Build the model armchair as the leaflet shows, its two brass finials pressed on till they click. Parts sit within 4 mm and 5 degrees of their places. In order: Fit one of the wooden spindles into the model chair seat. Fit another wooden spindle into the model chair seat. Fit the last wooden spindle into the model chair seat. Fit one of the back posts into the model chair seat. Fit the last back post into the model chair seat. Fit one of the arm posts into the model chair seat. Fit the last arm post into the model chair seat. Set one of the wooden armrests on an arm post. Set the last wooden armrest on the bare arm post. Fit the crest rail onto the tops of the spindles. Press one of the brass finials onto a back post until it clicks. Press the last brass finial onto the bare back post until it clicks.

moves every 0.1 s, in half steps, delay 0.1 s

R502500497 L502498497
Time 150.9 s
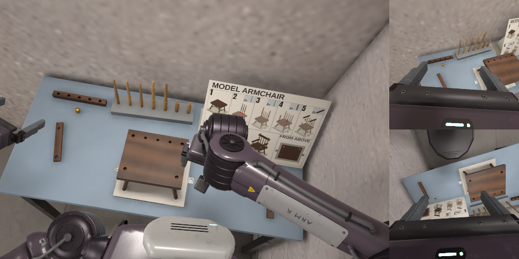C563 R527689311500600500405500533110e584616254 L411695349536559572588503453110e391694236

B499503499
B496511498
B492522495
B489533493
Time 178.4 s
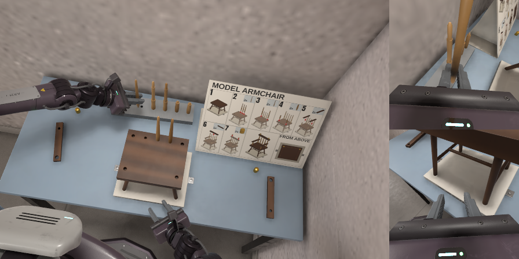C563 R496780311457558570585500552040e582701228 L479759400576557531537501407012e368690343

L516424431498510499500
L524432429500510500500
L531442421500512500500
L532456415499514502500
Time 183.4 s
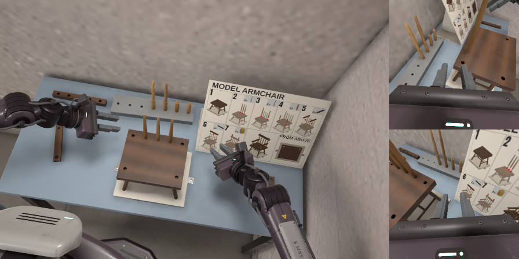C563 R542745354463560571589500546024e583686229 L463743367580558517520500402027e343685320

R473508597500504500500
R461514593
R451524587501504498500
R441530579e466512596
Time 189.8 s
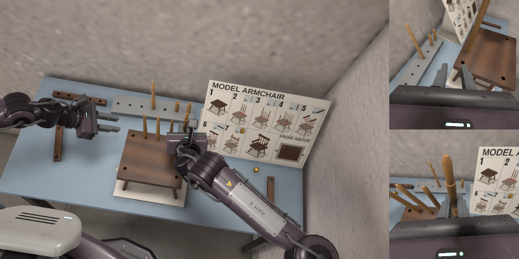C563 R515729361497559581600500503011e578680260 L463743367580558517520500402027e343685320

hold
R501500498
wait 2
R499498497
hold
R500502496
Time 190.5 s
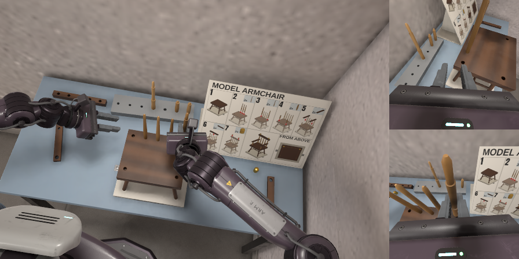C563 R515729361497559581600500503011e578680260 L463743367580558517520500402027e343685320

R503510495
R506516494
R503518495
R500518496
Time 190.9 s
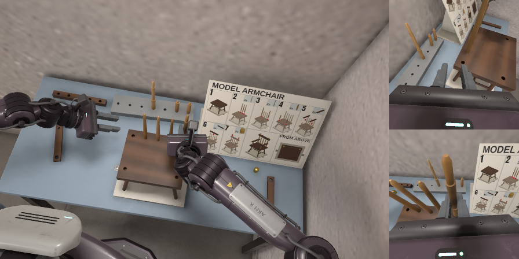C563 R515731361497559581600500503011e579682259 L463743367580558516520500402027e343685320

R499518497
R501512498
hold
hold
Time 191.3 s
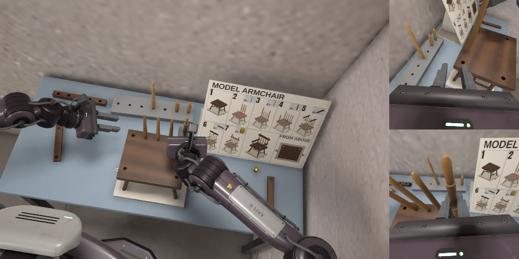C563 R515735361497559581600500503011e579683259 L463743367580558516520500402027e343685320

hold
R499498497501500498515
hold
R501498498500500500500
hold
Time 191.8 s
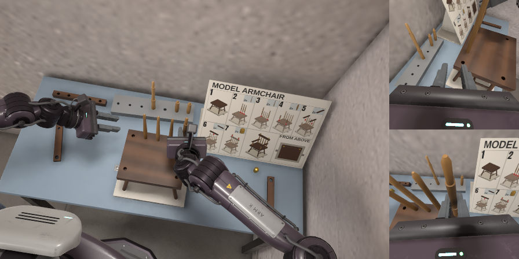C563 R515735361497559581600500503011e579684259 L463743367580558517520500402027e343685320

hold
hold
R499496486e502490497 L502502513500496500506
R501490466 L506510538500488500500
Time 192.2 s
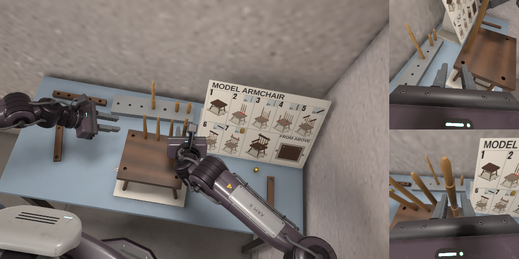C563 R515735361497559581600500503026e579683259 L463743367580558517520500402027e343685320

R509480448 L516524562500480500500
R523470435 L529536579499476502500
R544466438 L541544585501474503500e563502571
R567462455 L548550585501472503500e575508570
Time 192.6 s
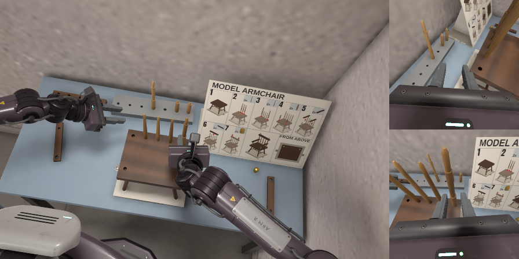C563 R517731351497559581600500503026e581681250 L466749380577558526533500405033e349686328

R581462468 L551552580501474503500e578512565
R586466470 L553554574499476502500
R583472471 L548544562500480500500
R580476469 L537534544500484500500
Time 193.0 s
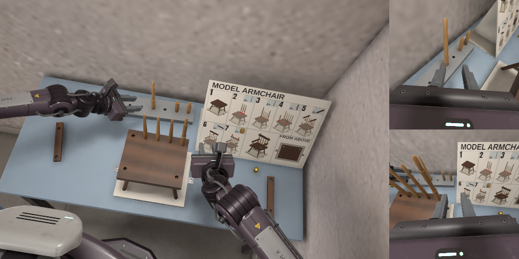C563 R532724343497559581600500503026e583681227 L476759396570560539548500412033e365688342

R566482469 L522520526
R545488473 L509506508502496501500
R526494483
R509498492
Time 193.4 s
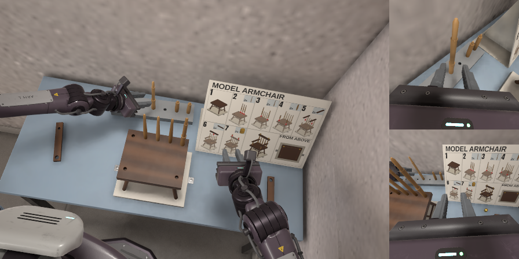C563 R549719336497559581600500504026e580683211 L483766404566560545556500417033e374691346

L497498501
hold
hold
hold
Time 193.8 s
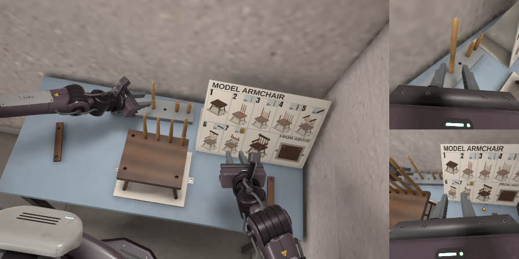C563 R550719336497559581600500503026e580684210 L483766405566560545557501418033e374691346

hold
R497496498 L497498498
L496498500
hold
hold
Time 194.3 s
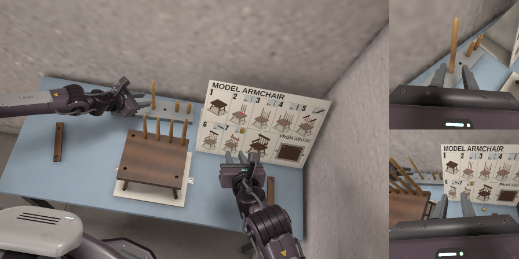C563 R550719336497559581600500503026e580684210 L483766405566560545557501418033e374691346

hold
L509506508
L521514519499500497500
L528518523
L529516521
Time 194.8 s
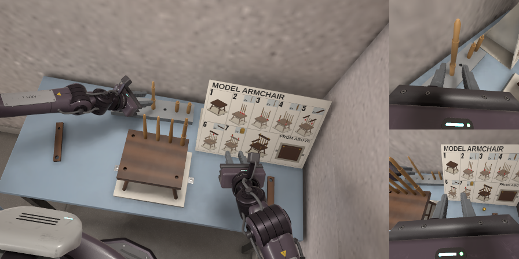C563 R550719335497559581600500503026e580684210 L485767407566560545557500418033e377693347

L527510518
L520504514
L510500506
hold
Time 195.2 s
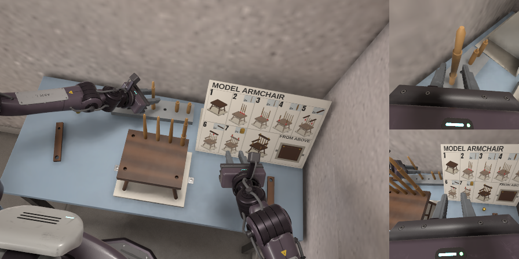C563 R550719336497559581600500503026e580684210 L491770411566560545556500417033e384695349

L498498499
L498500499500500500467
hold
hold
hold
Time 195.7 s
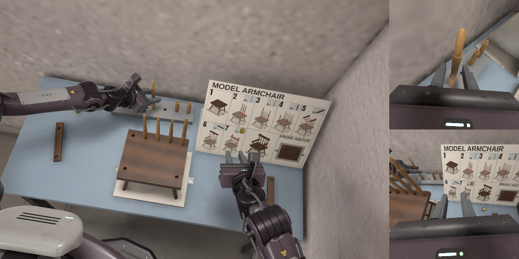C563 R550719336497559581600500503026e580684210 L492770412566560545557500418027e384695349

hold
hold
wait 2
L498476499
L498454496
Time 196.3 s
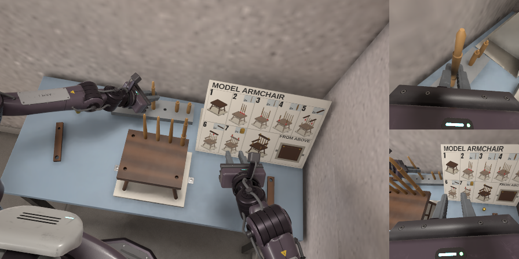C563 R550719336497559581600500503026e580684210 L492770412566560545557500418011e384695349

L488440484500502500500
L477436468500506500500
L467428456500510500500e450462483
L464424450500512500500e446460478
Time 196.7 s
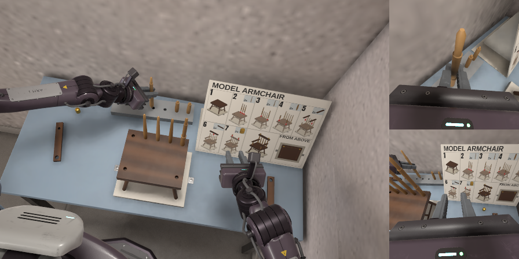C563 R550719336497559581600500503026e580684210 L490759408567560544555500416011e378690348

L467422445500512500500
L472424440500514500500
L479426435499516502500
L485428429499518502500
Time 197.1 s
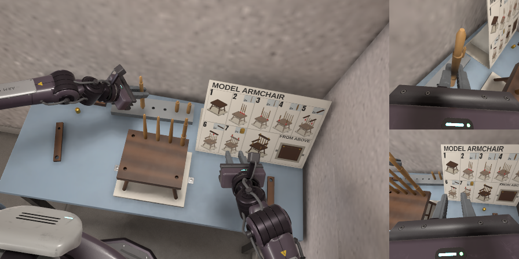C563 R550719336497559581600500503026e580683210 L483742397571559538547500412011e365682341

L491438419500522500500
L495450412500524500500
L495470407500524500500
L494488409500522500500
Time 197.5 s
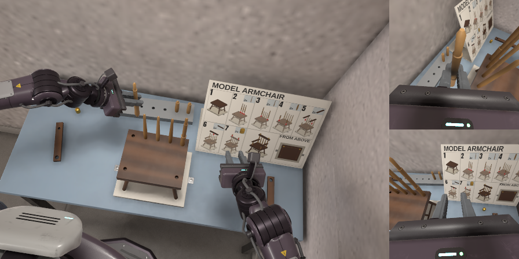C563 R550719336497559581600500503026e580683210 L480729380576560527533500406011e357679335

L493500427500516500500
L494504450498510499500
L496502475498506499500
L498500492
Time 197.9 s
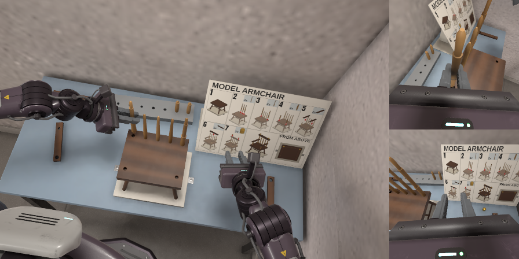C563 R550719336497559581600500503026e580683210 L479728364578560517521500402011e352680331

hold
hold
L497508498
L494518499502500501500e502498501
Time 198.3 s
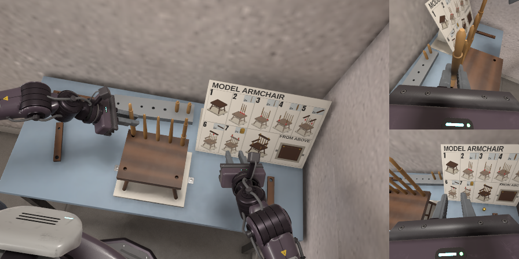C563 R550719336497559581600500503026e580683210 L479728363579560516520500402011e352680331

L496522500
L498520499
L497522498
L498518499
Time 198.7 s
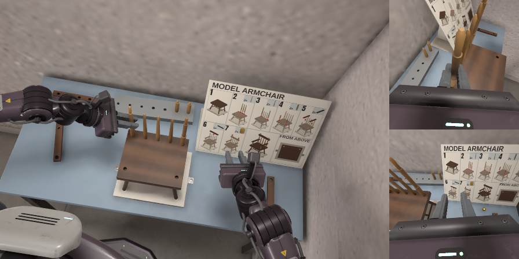C563 R550719336497559581600500503026e580683210 L478733363578560516520501402011e352681331

L498510499
hold
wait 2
L498504499499500502515
hold
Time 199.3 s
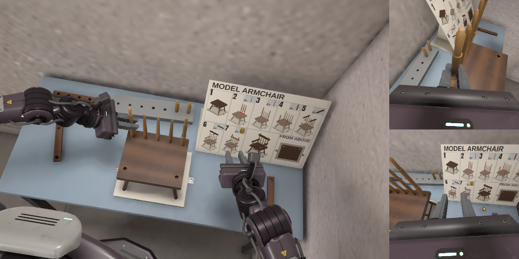C563 R550719336497559581600500503026e580683210 L478734363579559516520501402011e352681331

hold
hold
hold
hold
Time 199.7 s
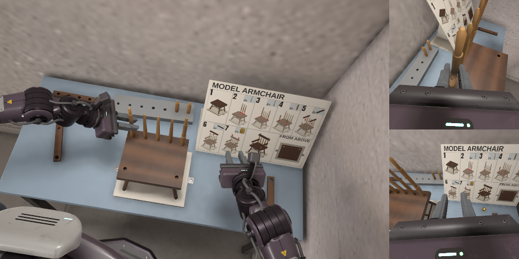C563 R550719336497559581600500503026e580683210 L478735363578560516520500402024e352681331

L487494495
L465486489
L444490501500498500511
L436506524501496498500
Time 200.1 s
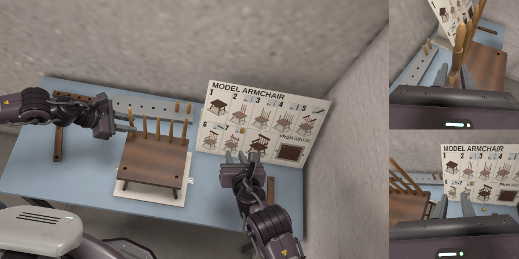C563 R550719336497559581600500503026e580683210 L475734363578560516520500402026e349682328

L451528550501494498500
L481548570501492498500
L514558577501490498500
L536560574499490497500e552506559
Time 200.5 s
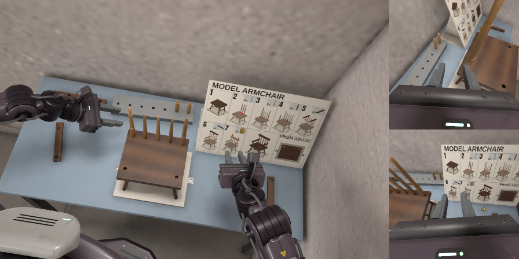C563 R550719335497559581600500503026e580683210 L465739372578559520524501403037e346684324

L548558566501492498500e564508566
L556556559501492498500e574514565
L563556554501492498500e580516562
L567556552501492498500e584524555
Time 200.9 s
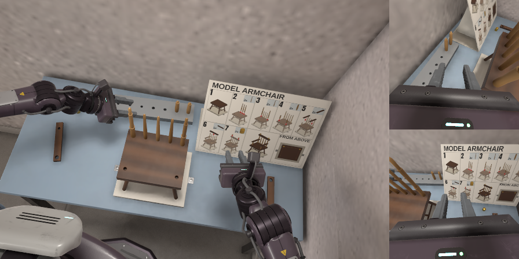C563 R550719336497559581600500503026e580683210 L475753388577558525530500405037e358686337

L570556547501492498500
L573558541502492497500
L570560535502490497500
L568558530501490498500
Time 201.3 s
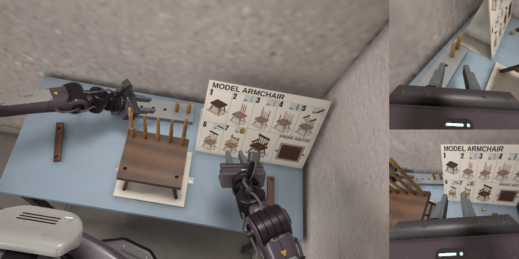C563 R550719336497559581600500503026e580683210 L490766399577557529535500406037e376692347

L557552521501492498500
L541540512501494498500
L523524504503494499500
L509506500
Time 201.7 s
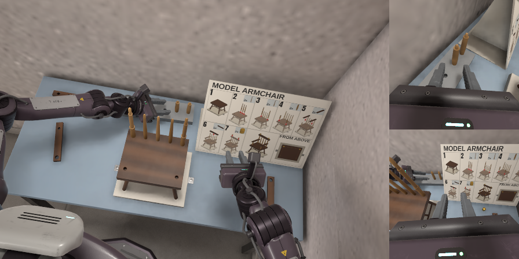C563 R550719336497559581600500503026e580683210 L503778404576556533540500409037e391701350

L501500498
hold
hold
L514506503498502499500
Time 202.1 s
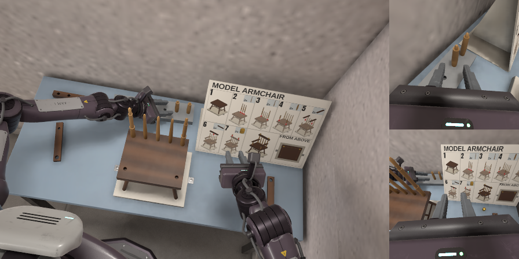C563 R550719336497559581600500503026e580683210 L504779405575556535542501409037e393702350

L531512511
L538514515
L536512514501500498500
L530510512
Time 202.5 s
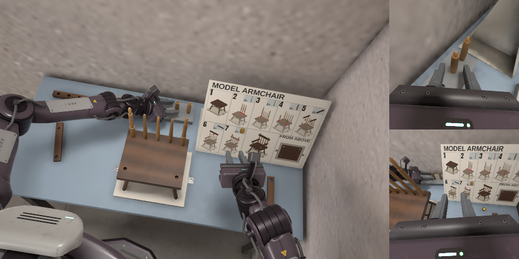C563 R550719336497559581600500503026e580683210 L511782407576556534541500409037e400705350

R497498498 L524506511
L513502505
L502500501
hold
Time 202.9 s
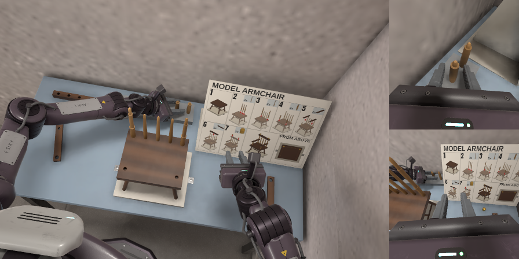C563 R550719336497559581600500503026e580683210 L516784409576555534541500409037e407707350

L496498500500500500463
hold
L498498499
hold
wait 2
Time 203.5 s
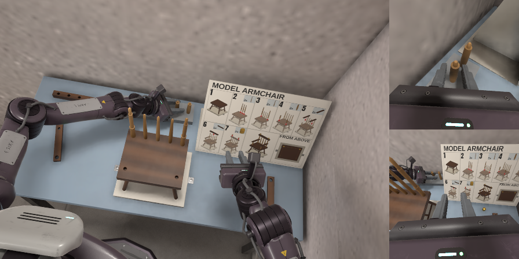C563 R550719336497559581600500503026e580683210 L516784409576555534541500409030e407707350

hold
hold
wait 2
L498474499
L499448497
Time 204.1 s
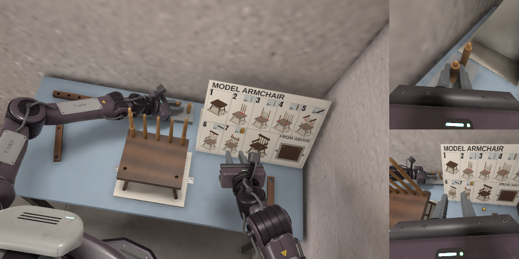C563 R550719336497559581600500503026e580683210 L516783409576555534541500409015e407707350

L503426490
L507414483500502500500
L511400481499502502500
L512396479499502502500e491442508
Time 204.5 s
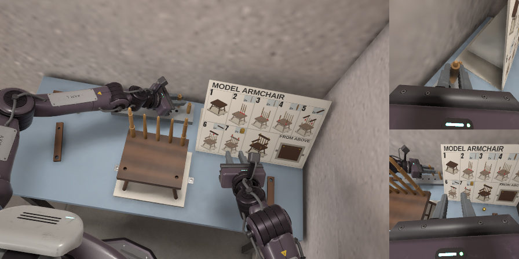C563 R550719336497559581600500503026e580683210 L517769408576555534541500409015e402699352

L513394477499504502500e494440506
L512394475
L511394472499504502500
L510394471
